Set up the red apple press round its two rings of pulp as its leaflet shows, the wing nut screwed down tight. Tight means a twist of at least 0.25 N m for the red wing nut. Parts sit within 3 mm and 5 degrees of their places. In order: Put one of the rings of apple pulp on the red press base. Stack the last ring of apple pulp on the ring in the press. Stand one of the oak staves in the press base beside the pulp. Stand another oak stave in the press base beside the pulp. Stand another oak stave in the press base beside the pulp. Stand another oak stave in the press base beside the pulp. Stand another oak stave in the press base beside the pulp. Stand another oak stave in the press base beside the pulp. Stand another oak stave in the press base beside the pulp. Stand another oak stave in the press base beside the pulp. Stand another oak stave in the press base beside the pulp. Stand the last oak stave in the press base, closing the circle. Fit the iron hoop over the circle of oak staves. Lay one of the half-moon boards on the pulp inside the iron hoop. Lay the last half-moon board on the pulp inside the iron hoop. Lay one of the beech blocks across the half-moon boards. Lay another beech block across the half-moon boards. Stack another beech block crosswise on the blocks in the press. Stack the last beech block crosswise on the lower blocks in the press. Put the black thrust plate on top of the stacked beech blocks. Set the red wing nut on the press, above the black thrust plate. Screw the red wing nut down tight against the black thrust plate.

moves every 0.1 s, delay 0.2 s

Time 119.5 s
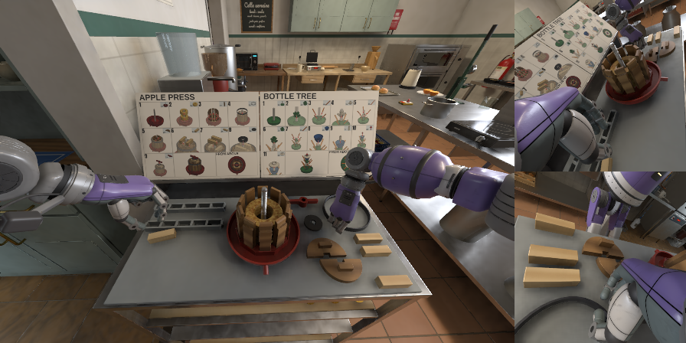C538 R567621336509599513445516418009t517530606i518564607m506543575r490540566e601547289 L438579308501600500432500427022t515472625i524435625m507434625r490460566e376527232 E488538

hold
R499500500
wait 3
R501506500
R501512500499499500500
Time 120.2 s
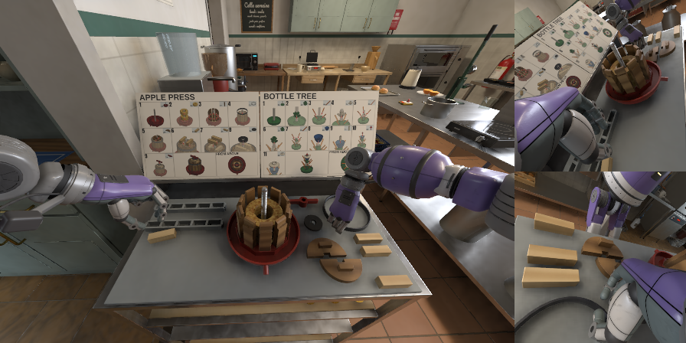C538 R567621336509599513445516418009t517530606i518564607m506543575r490540566e601547289 L438579308500600500432500427022t515472625i524435625m507434625r490460566e376527232 E488538

R500514500
R500512500
R500507499
hold
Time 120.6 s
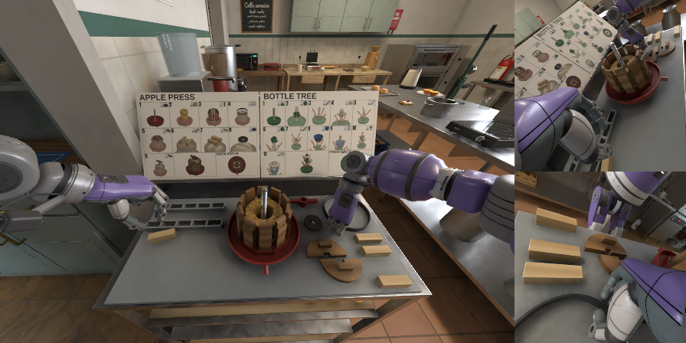C538 R567625336509599512446515418009t517530606i518564607m506543575r490540566e600549290 L438579308500600500432500427022t515472625i524435625m507434625r490460566e376527232 E488538

R501502500i499501502
hold
Rt500503500i500499502
Rt500505500i500497502
Ri500496501
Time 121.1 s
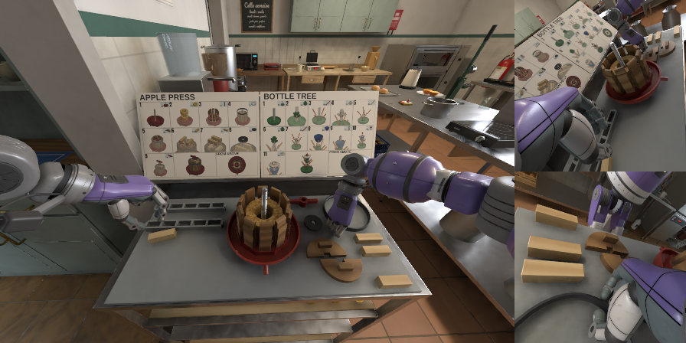C538 R567626336508599512445515418008t517530606i518563606m506543575r490540566e599550290 L438579308500600500432500427022t515472625i524435625m507434625r490460566e376527232 E488538

R501502501i500496501
Rt500502500i500496501
Ri500496501
R501501500t500502500i500496501
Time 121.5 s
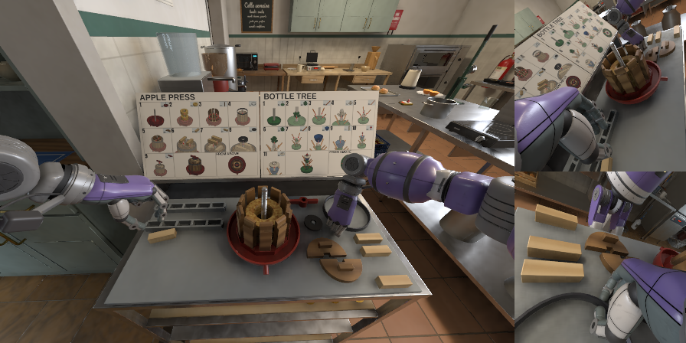C538 R567626336508599512445515418001t517535607i518558607m506543575r490540566e599550290 L438579308500600500432500427022t515472625i524435625m507434625r490460566e376527232 E488538

Rt500498500i500496501
Rt500499499i500498500
Rt501505496i501496497m500500498r500500499
Rt501512493i502491493m500500497r500500497
Rt502516491i503487491m500500497
Rm500500497r500500497
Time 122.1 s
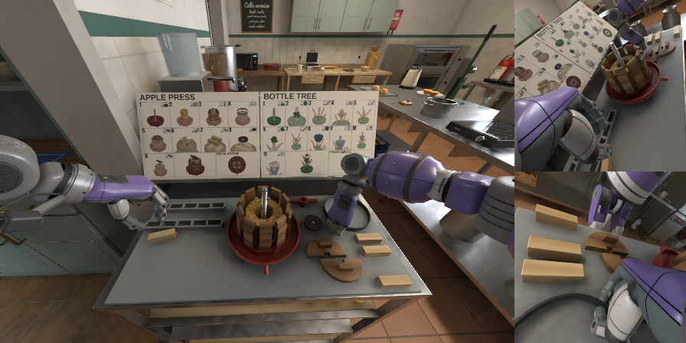C538 R567626336509599513445515418000t517535606i519553607m506543574r490540566e600550290 L438579308500600500432500427022t515472625i524435625m507434625r490460566e376527232 E488538

Rm500500497r500500497
R500499501t502515492m500500497
R500490501i503487491m500500497r500500497
R500480500m500500497r500500497
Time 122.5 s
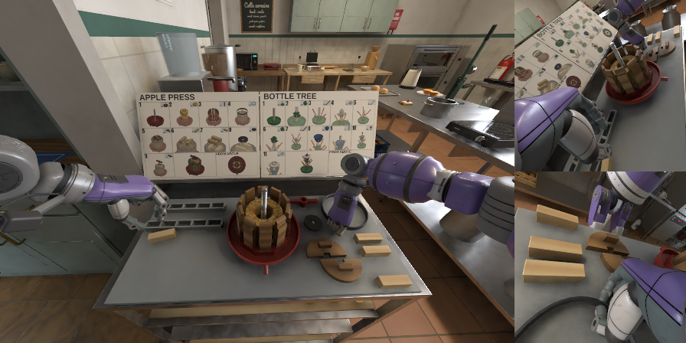C538 R567626336508599512445515418000t517537605i519553607m506543570r490540562e599550290 L438579308500600500432500427022t515472625i524435625m507434625r490460566e376527232 E488538

R500475500
R498473499i503486491m500500497r500501497
R491473498500502500500
R484473496500505500500e504488499
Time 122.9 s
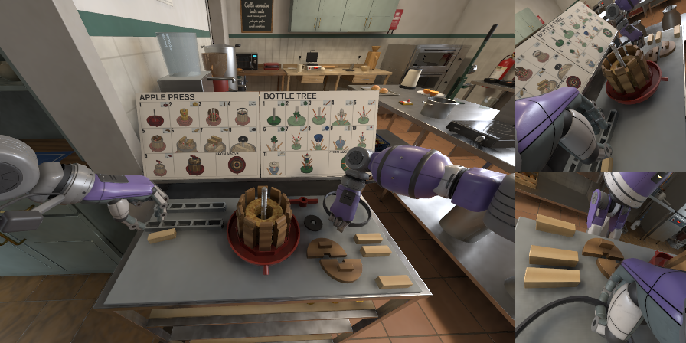C538 R567619336508599512445515418000t517537606i519553607m506544567r490541559e601547289 L438579308500600500432500427022t515472625i524435625m507434625r490460566e376527232 E488538

R475470494500508500500m500501498r500501499
R468468493500511500500
R463467493500513500500
R462469493500514500500
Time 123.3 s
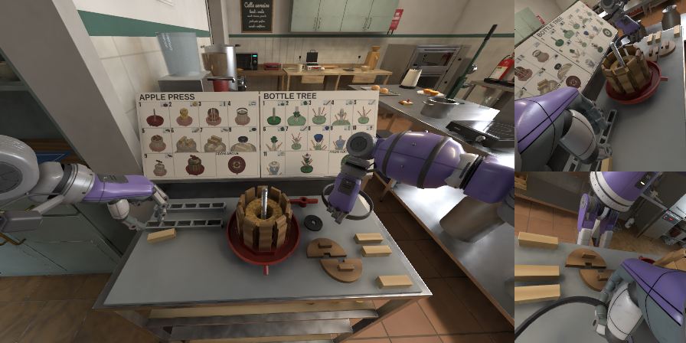C538 R560607334509599512440515421000t517537606i519553607m506544564r490542557e603543288 L438579308500600500432500427022t515472625i524435625m507434625r490460566e376527232 E488538

R462469494500515500500
R462469494500516501500
R461469495500517501500e493489508
R460470496500518501500e490488510
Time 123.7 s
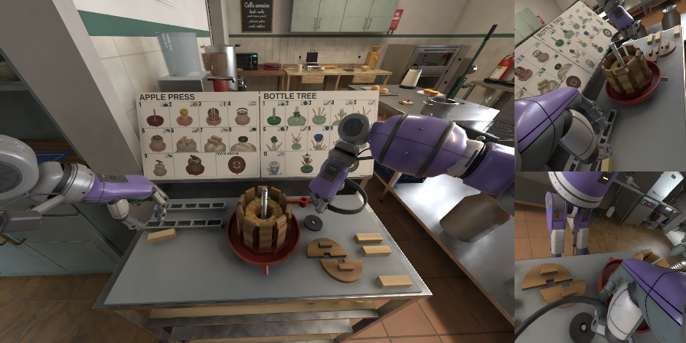C538 R544593331511599509425515436000t517537606i519553607m506545563r490542556e602540290 L438579308500600500432500427022t515472625i524435625m507434625r490460566e376527232 E488538

R459471498500519501500e488489511
R459473498500519501500e485490513
R457475499500518500500e482490515
R456477499500517500500e479489517
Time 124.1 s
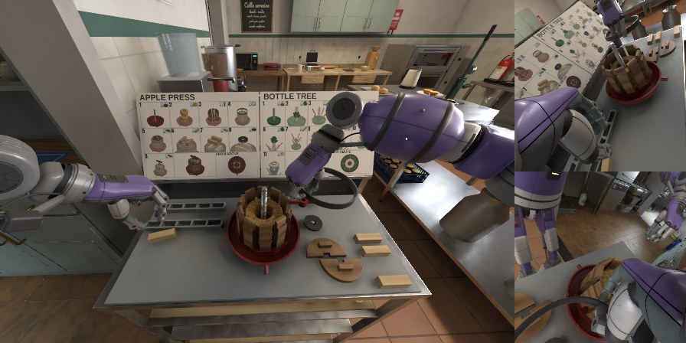C538 R527580329512599506410514458000t517537606i519553607m506545563r490542556e598535294 L438579308500600500432500427022t515472625i524435625m507434625r490460566e376527232 E488538

R455480500500515501500e476489517
R453484500500514501500e472490518
R452489500500512501500e468491518
R453496499500509500500e466493517
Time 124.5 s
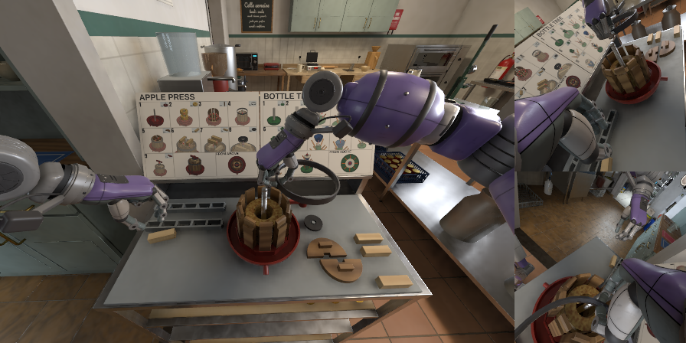C538 R508570328513599502403513481000t518537606i519553607m506545563r490542556e589531301 L438579308500600500432500427022t515472625i524435625m507434625r490460566e376527232 E488538

R462501499501506500500
R473506499
R485512500500501500500
R494515500
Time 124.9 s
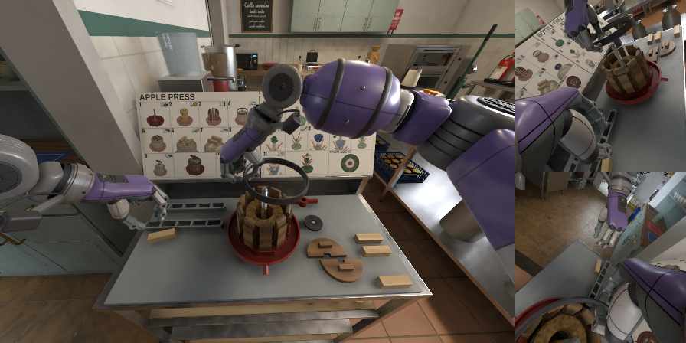C538 R489568328512599501401512495000t518537606i519553607m506545563r490542556e575528308 L438579308500600500432500427022t515472625i524435625m507434625r490460566e376527232 E488538

R499519500
R500519500
R500512500
R500505500
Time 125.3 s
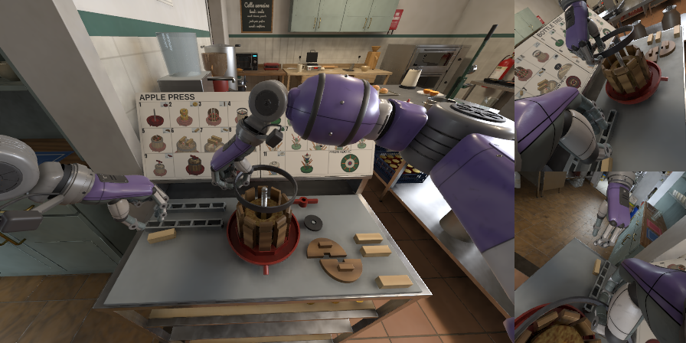C538 R484574328512599500401512496000t518537606i519553607m506545563r490542556e572531309 L438579308500600500432500427022t515472625i524435625m507434625r490460566e376527232 E488538

R501501500
hold
hold
hold
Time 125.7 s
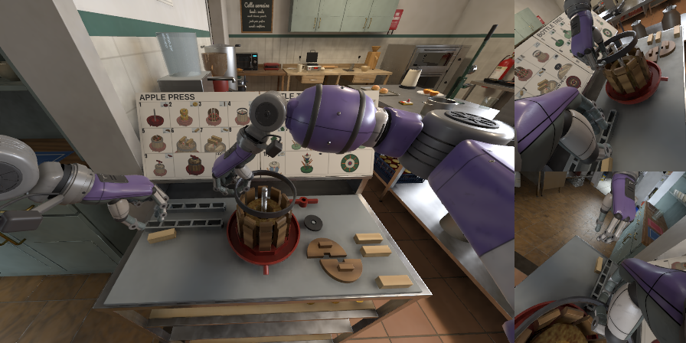C538 R484578328512599501401512496000t518537606i519553607m506545563r490542556e572533309 L438579308500600500432500427022t515472625i524435625m507434625r490460566e376527232 E488538

R499505498500500498500
R498511497500500496500
R497513497500500496500
R498511498
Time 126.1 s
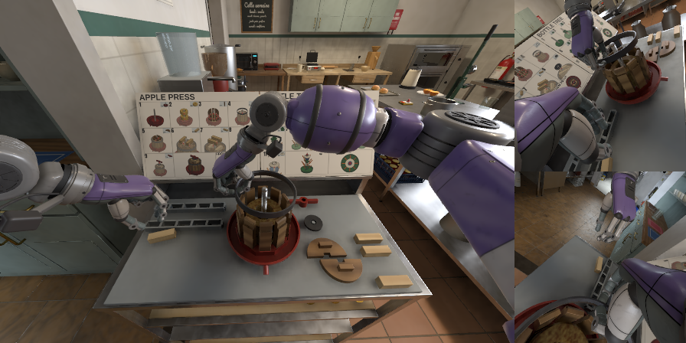C538 R484579328513599501401513496000t518537606i519553607m506545563r490542556e572533309 L438579308500600500432500427022t515472625i524435625m507434625r490460566e376527232 E488538

R499509499501500499500e499500500
R500508500
R500507500500500500500
R500508499
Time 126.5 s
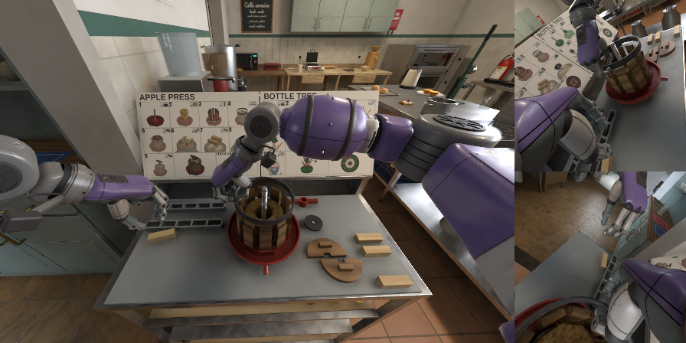C538 R484584327516599501401516496000t518537606i519553607m506545563r490542556e570534310 L438579308500600500432500427022t515472625i524435625m507434625r490460566e376527232 E488538

R500505500500500501500
R500502500500500502500
R501500500500500503500
R501500500500500503500
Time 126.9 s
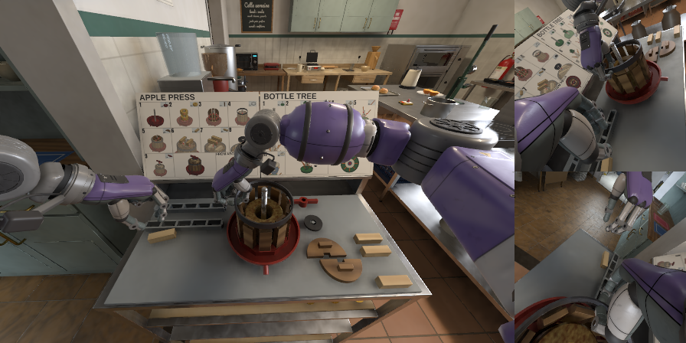C538 R484587327515599501401515496000t518537606i519553607m506545563r490542556e571536310 L438579308500600500432500427022t515472625i524435625m507434625r490460566e376527232 E488538

R500500500500500503500
hold
hold
R500500500500500501500t501512493i502489493r500501500
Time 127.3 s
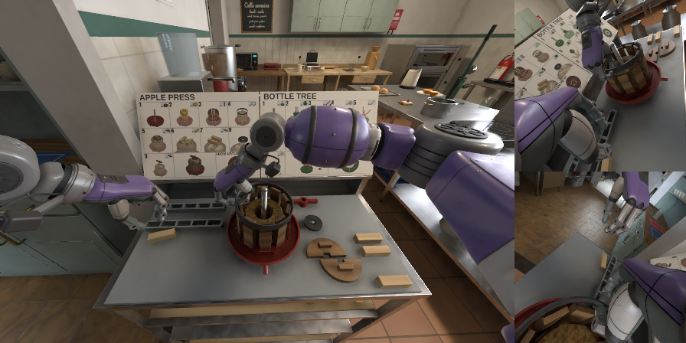C538 R483588327510600501401510496000t518537606i519553607m506545563r490542556e573538309 L438579308500600500432500427022t515472625i524435625m507434625r490460566e376527232 E488538

R500499500t501504498i501496498r500501500
Rt500499500i500501500r500499500
Rt500499500r500499500
Rt500498500i499502500
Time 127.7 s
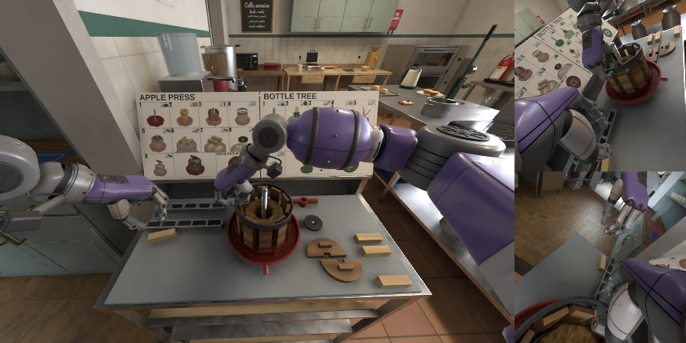C538 R483588327508600501400508496000t518537606i520553608m506545563r490543556e574538308 L438579308500600500432500427022t515472625i524435625m507434625r490460566e376527232 E488538

Rt500497500i499503500
Rt500493500i499509500m500499505r500499504
R501499500i499509500m500500506r500499505
R501493500t500496500m500501507r500499505
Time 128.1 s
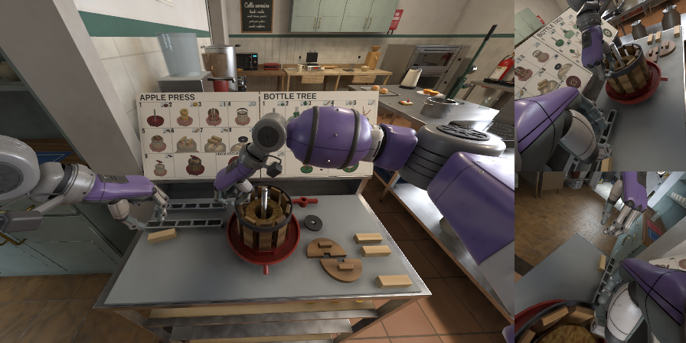C538 R483587327508600501400508496000t518535607i519555608m506545563r490542556e574538309 L438579308500600500432500427022t515472625i524435625m507434625r490460566e376527232 E488538

R501487499t500499500m500500506r500499506
R504486494m500499505
R510487488r500500504
R522490480
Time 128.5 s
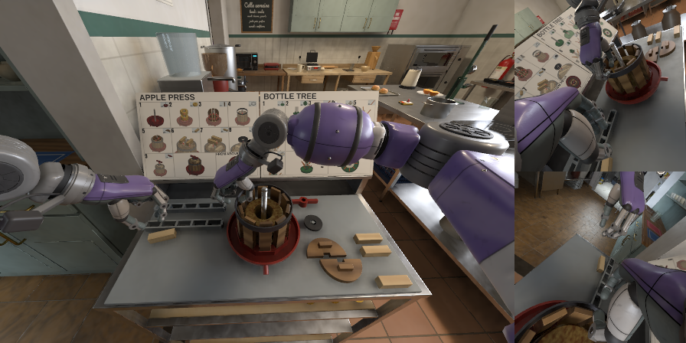C538 R484585327508600501400508496010t518529606i518564608m506545570r490541561e574537308 L438579308500600500432500427022t515472625i524435625m507434625r490460566e376527232 E488538

R534494474499500500500m500500501e536494482
R544499475
R551503479499500501500
R553508486
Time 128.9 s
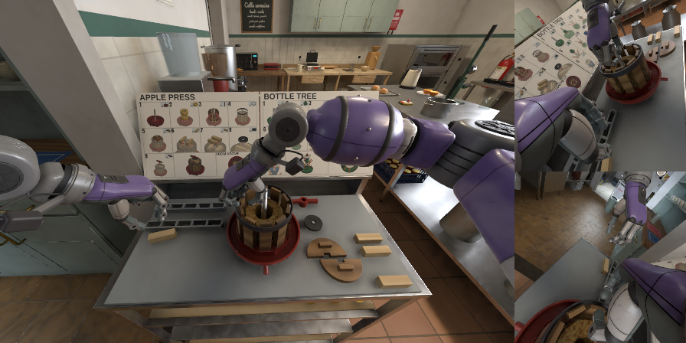C538 R490581320508600501400508496010t518529606i518565608m507543573r490540566e584534304 L438579308500600500432500427022t515472625i524435625m507434625r490460566e376527232 E488538

R554511492499500501500
R555514498499500502500
R555516502499500502500
R552517506499499502500
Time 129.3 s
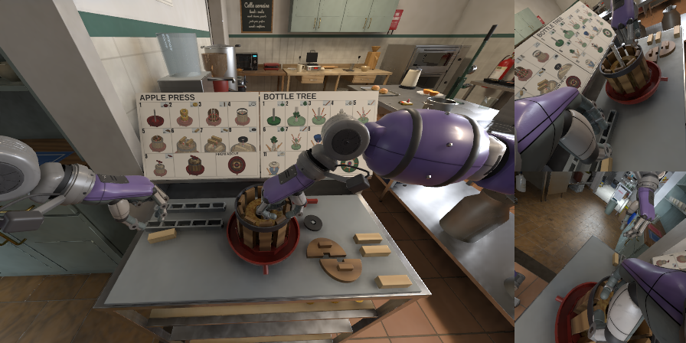C538 R515583312506600500400506497010t518529606i518565608m507543574r490541566e604536288 L438579308500600500432500427022t515472625i524435625m507434625r490460566e376527232 E488538

R546517509500499503500
R535515508500500503500
R522510506500500502500
R511505503500500501500
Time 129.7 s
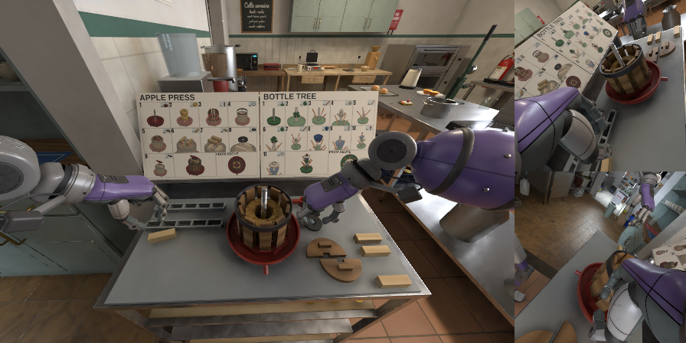C538 R537591315502600500400502496010t518529606i518565608m507543574r490540566e616536271 L438579308500600500432500427022t515472625i524435625m507434625r490460566e376527232 E488538

hold
hold
hold
Rt500499501i499501502
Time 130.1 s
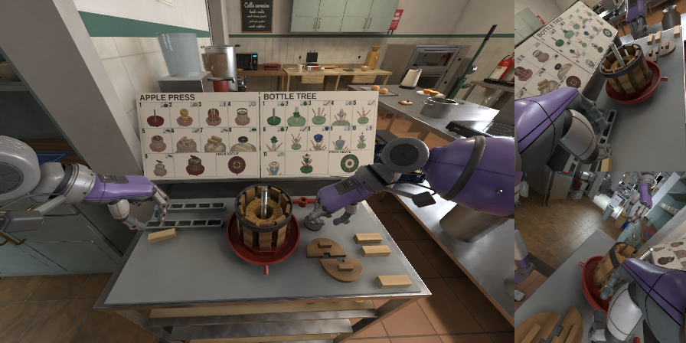C538 R543593316499600500400499496010t518529606i518565608m507543574r490540566e618536267 L438579308500600500432500427022t515472625i524435625m507434625r490460566e376527232 E488538

Rt501493509i498509511
Rt501480517i497525517
Rt500467516i498533514
Rt498468508i500527505
Rt498479501
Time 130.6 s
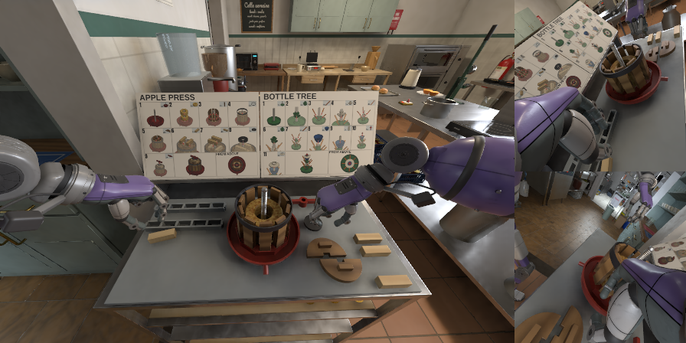C538 R543593316499600500400499496016t518525612i516570615m507543574r490540566e618536267 L438579308500600500432500427022t515472625i524435625m507434625r490460566e376527232 E488538

Rt498491498i501507498
Rt498496499i500506498
hold
hold
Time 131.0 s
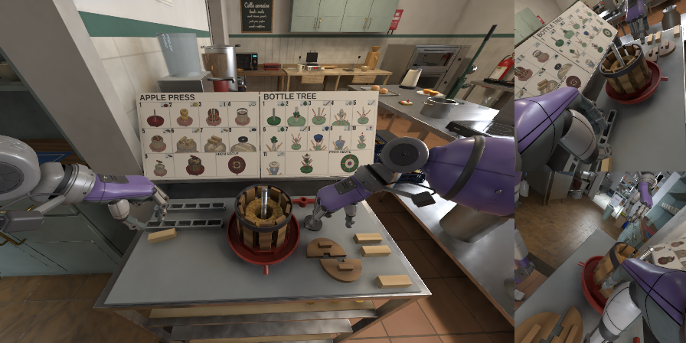C538 R543593316500600500400500496066t516490624i515600626m507543574r490540566e618536268 L438579308500600500432500427022t515472625i524435625m507434625r490460566e376527232 E488538

hold
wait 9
R501502500i500498501
R503511500t500505501i500488502
R505521500t500511501i500483501
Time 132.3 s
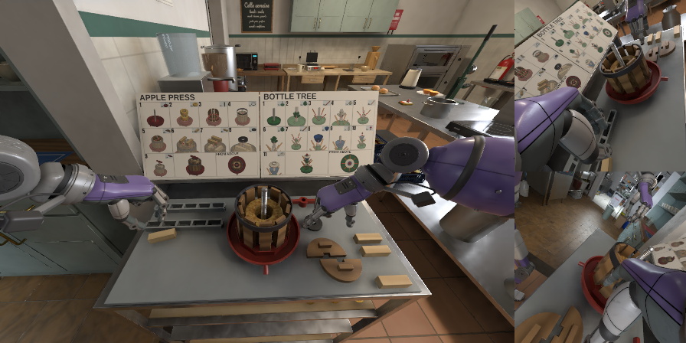C538 R543593316500600500400500496071t515488623i515605624m507543574r490540566e618536268 L438579308500600500432500427022t515472625i524435625m507434625r490460566e376527232 E488538

R507532501t500512501i500486501
R508538501t500513500i500490499
R507533500t500512500i500489500
R505522499t500512500i500495500
